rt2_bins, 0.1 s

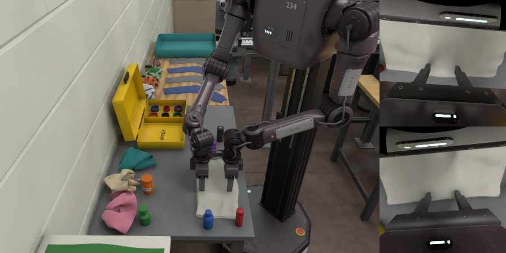R 449 -26 26, 0 0 -100, 64 77 0, 60. L 368 43 26, 0 0 -100, -64 -77 0, 61. Base. Camera 999 614 905, -50 -64 -59, -78 62 -2

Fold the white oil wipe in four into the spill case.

0 128 129 127 128 128 128 116 128 128 126 128 128 128 113 128 128 128
